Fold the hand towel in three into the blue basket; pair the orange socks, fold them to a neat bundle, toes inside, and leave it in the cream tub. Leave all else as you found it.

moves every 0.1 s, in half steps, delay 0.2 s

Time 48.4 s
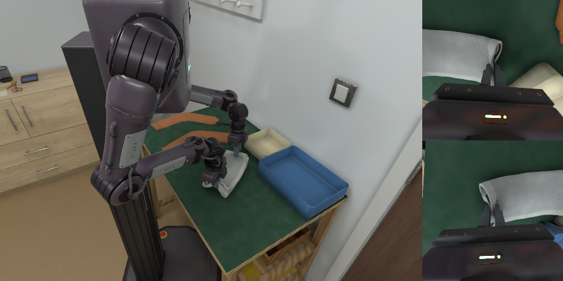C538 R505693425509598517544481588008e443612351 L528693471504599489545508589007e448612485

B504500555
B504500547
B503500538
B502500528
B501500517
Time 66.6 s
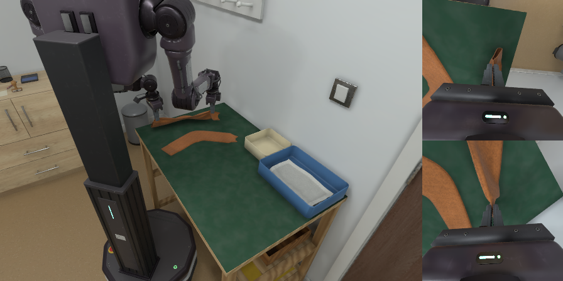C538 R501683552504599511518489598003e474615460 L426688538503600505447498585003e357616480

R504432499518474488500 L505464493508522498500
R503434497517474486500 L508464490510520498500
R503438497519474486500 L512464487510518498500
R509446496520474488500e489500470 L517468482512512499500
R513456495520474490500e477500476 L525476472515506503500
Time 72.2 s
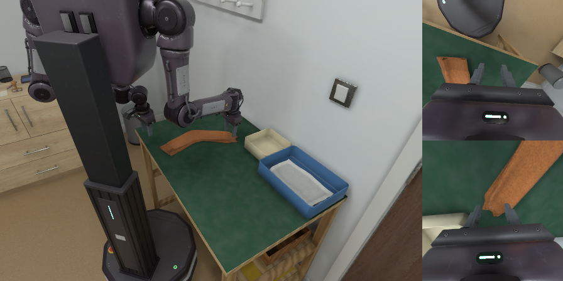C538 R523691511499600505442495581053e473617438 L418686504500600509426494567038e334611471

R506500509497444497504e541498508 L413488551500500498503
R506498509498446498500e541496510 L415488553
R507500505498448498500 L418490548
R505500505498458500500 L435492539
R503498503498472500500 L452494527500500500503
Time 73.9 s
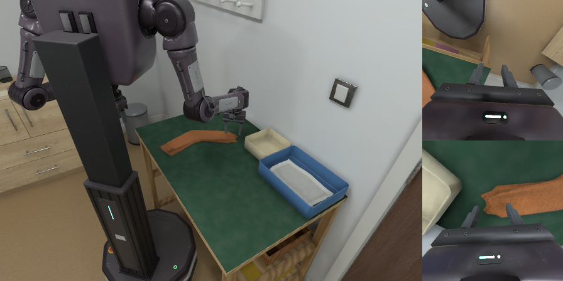C538 R527695514498600501401497516060e488615441 L383682525502600508426496568041e335608451

R500524498501500506489
R496514499
R492504500500500502477
R488502501501500504500
R484502501501500504464
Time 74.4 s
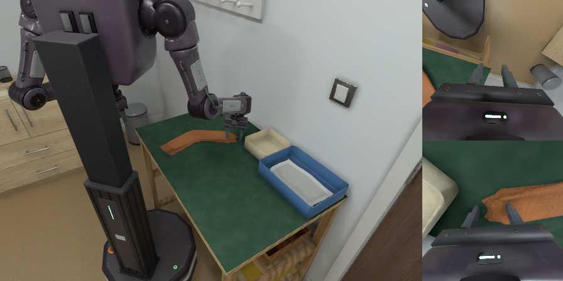C538 R528702514493600501402493517060e492614444 L383682525502600508426496568041e335608451

R482502502501500504500
R484500499501500504490
R485502499501500504490
R485502499501500504490
R489502498501500504493
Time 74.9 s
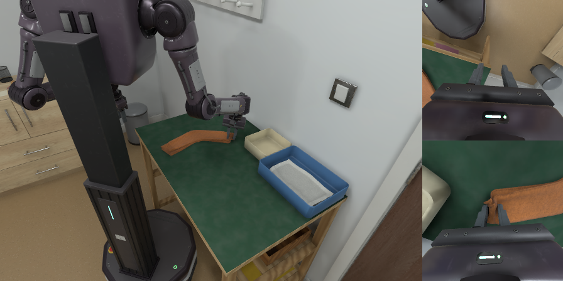C538 R525702514489599502402489516016e490614445 L383682525502600508426496568041e335608451

R489502498500500502494
hold
R494502499500500502500
R491502498
R489502498500500502490
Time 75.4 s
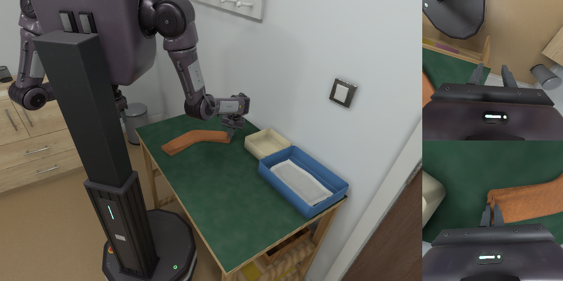C538 R523702515488599503402487517006e489615445 L383682525502600508426496568041e335608451

hold
R493500497
R489486498500498498500
R485470497
R485464497501498496500
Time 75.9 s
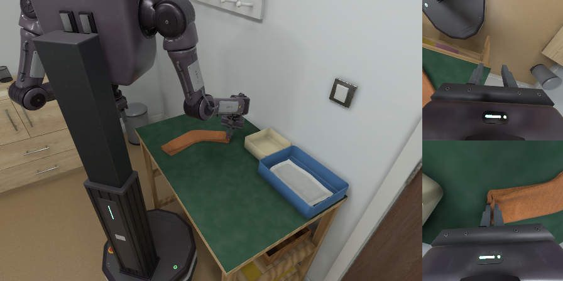C538 R522702515486599503402486516005e488615446 L383682525502600508426496568041e335608451

R485466497501496496500
R491478498
hold
hold
hold
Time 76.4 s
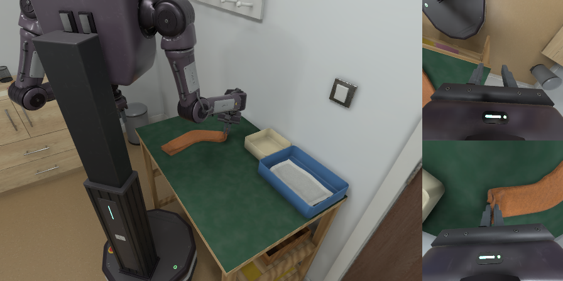C538 R518695514489599503402489514005e483616443 L383682525502600508426496568041e335608451

hold
R500498500
hold
R500500500
hold
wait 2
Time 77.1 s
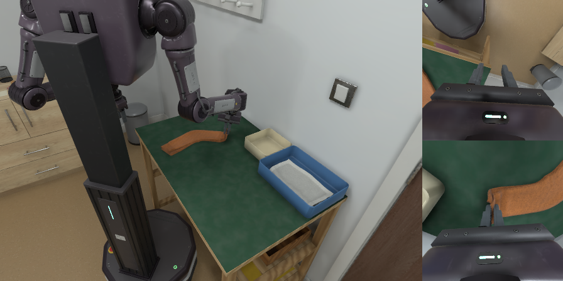C538 R519695515489599503402489514005e484616443 L383682525502600508426496568041e335608451

R483490497501496496500
R467480497500492492500
R450472496501490487500
R440468498503488483500
R432472498502484481500
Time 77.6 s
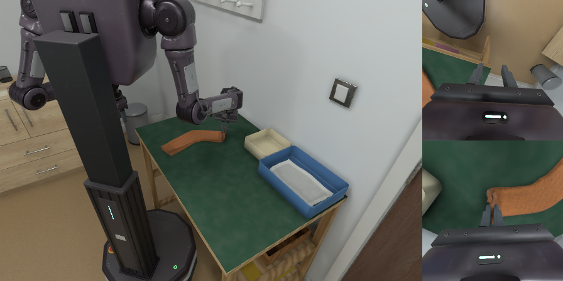C538 R514692515493600503401493510005e482616440 L383682525502600508426496568041e335608451

R428482499500482482500
R428498499500484482500
R428512499500484482500
R434522498499484484500
R440526498499486486500
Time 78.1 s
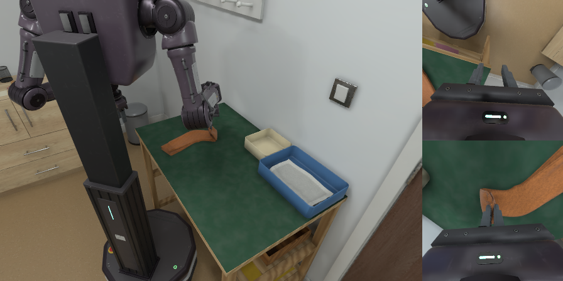C538 R495688515511599504401511496005e487613428 L383682525502600508426496568041e335608451

R448528497499488488500
R456530497500490490500
R465528497500492492500
R473522498498492492500
R485510497
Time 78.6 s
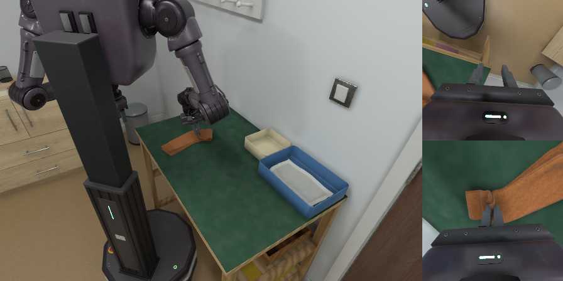C538 R481696515523597505404523485005e501610434 L383682525502600508426496568041e335608451

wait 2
R500500498
R500500498500500500535
hold
R498498498
hold
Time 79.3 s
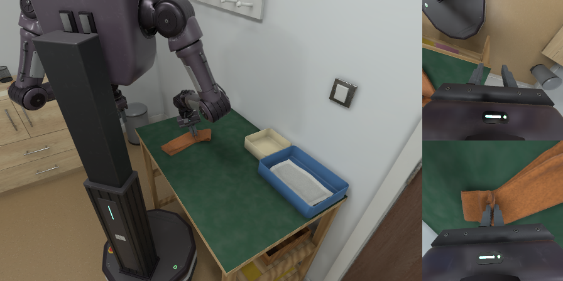C538 R478698514525597505405526482005e502610438 L383682525502600508426496568041e335608451

R498498498
R498498498
R495498497
R485496495
R470490492
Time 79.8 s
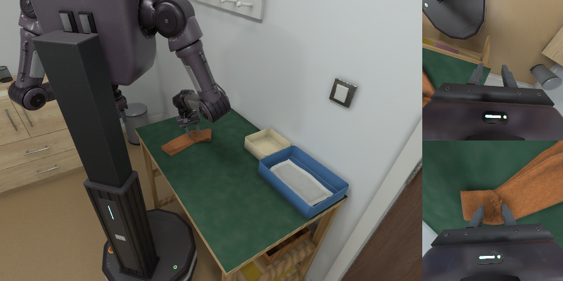C538 R478698514525597505405526482040e502610438 L383682525502600508426496568041e335608451

R459474490500498500500
R456460485500496502503
R451468472495486507500
R448486458492476510505
R447498454492472512500
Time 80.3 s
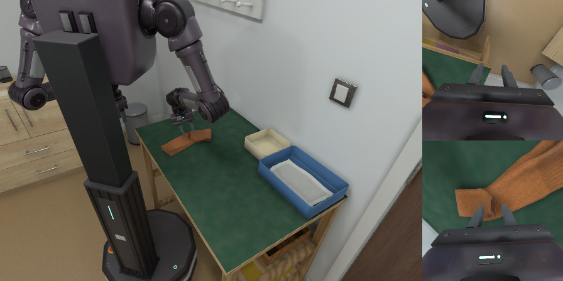C538 R469693512524597505405525481040e501611437 L383682525502600508426496568041e335608451

R449502454493470514503
R449504452493470514500
R449504454493470514500
R449504454495470513500
R449504454495470513504
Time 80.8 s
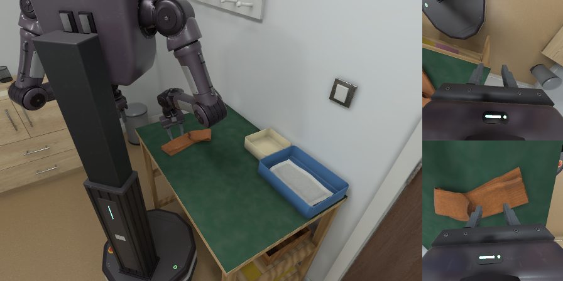C538 R455691500512599503412512455048e498611429 L383682525502600508426496568041e335608451

R457502460496474511500
R465502469498480511500
R482502481499488506500
R494500493
hold
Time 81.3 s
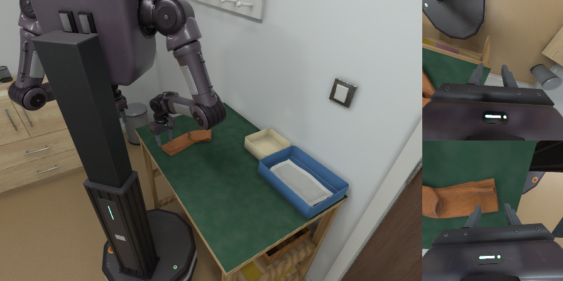C538 R442692490500600501425501434052e498610426 L383682525502600508426496568041e335608451

hold
R513506485500492500500
R525514474502482498500
R520526479503486497500
R510536492505494495500
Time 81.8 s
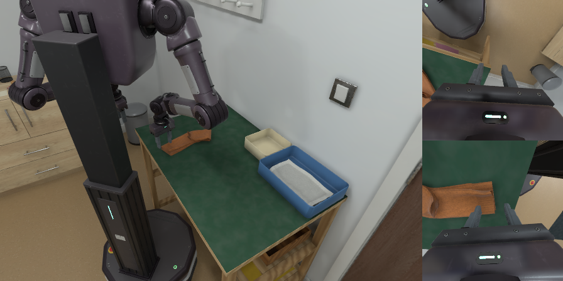C538 R444694487500600500430500429052e499609425 L383682525503600508426497568041e335608451

R503536497507498494500
R500530498505498495490
R502518500503500497500
R502506502504500499480
R505500503503500497500
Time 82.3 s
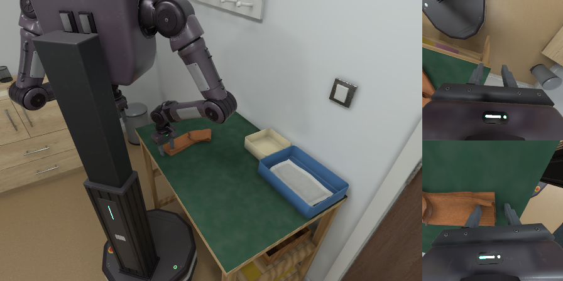C538 R446702485504600505434506425052e506608432 L383682525502600508426496568041e335608451

R507500505502500498480
R508502507502500498500
R507502505503500497490
R509502506
R507502505502500498494
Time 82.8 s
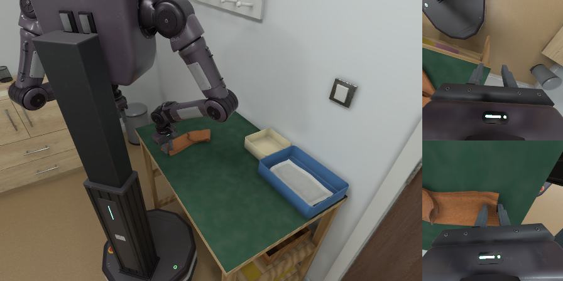C538 R447702487506600507434509425022e507607434 L383682525502600508426496568041e335608451

R507502505502500498494
R505504503
R505504503502500500500
hold
R507502503502500498500
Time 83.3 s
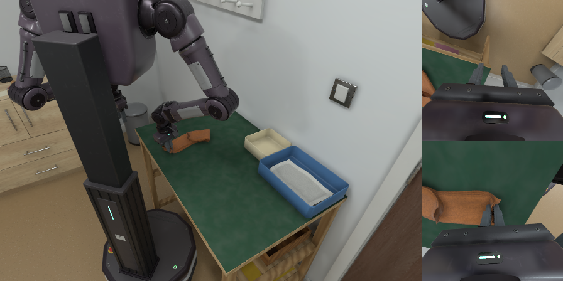C538 R448702489508599510434512426006e508607435 L383682525502600508426496568041e335608451

hold
R505504503
R504500501
R511486504500504500500
R516472507500506502500
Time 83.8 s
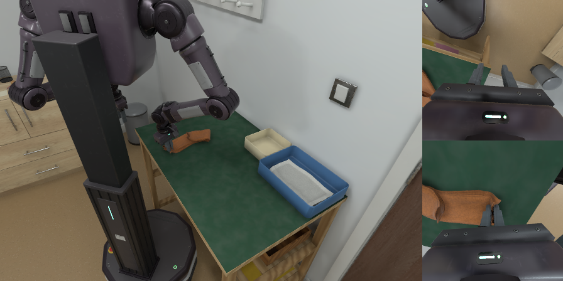C538 R449702489509599510434513426005e509607436 L383682525502600508426496568041e335608451

R516466507500504502500
R514468507500504502500
R507480503
R502492500
R500498500
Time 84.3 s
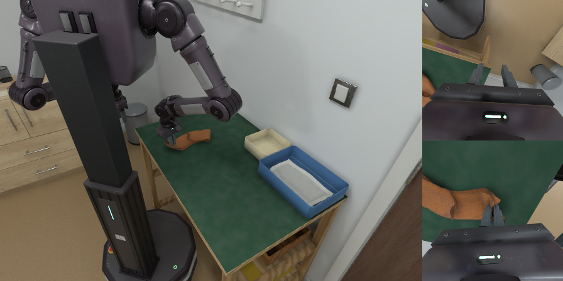C538 R453695491507599510431512428005e510605431 L383682525502600508426496568041e335608451

hold
hold
hold
R511488506498504502500
R526472517497510505500e485502470
R538458527497514507500
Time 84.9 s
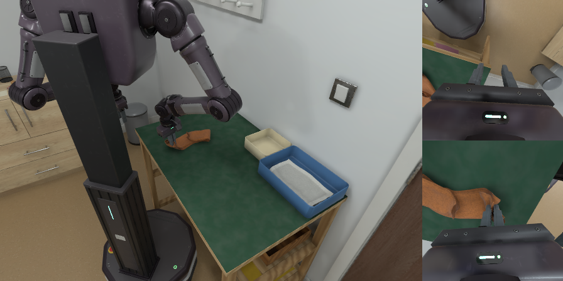C538 R453695491507599510431512428005e510605431 L383682525502600508426496568041e335608451

R550450534496518509500
R559450538496522511500
R566456539494522509500
R572476542493524508500
R573500544491526508500
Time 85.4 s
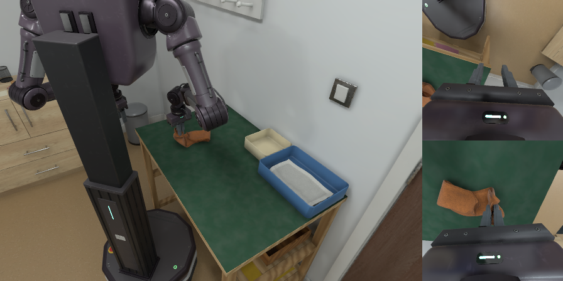C538 R462685498502600507422505437005e496609419 L383682525502600508426496568041e335608451

R569518545492524510500
R564528542494522509500
R559532537495518507500
R549534530495516505500
R540534522495514503500
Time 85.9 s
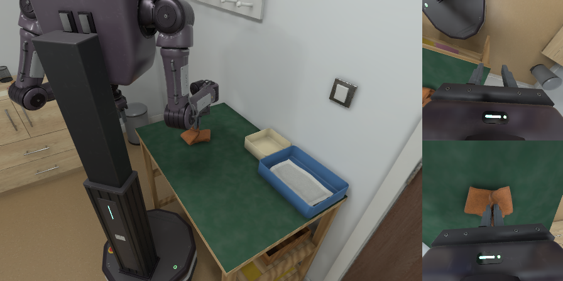C538 R483684511492600500410492458005e473616432 L383682525502600508426497568041e335608451

R533534520497512503500
R526530517498510502500
R521524512498508502500
R511514506
hold
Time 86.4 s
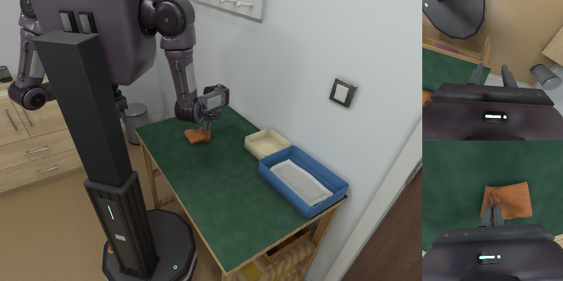C538 R493694518487599497405486470005e481616443 L383682525502600508426496568041e335608451

hold
hold
hold
hold
R500500500500500500535
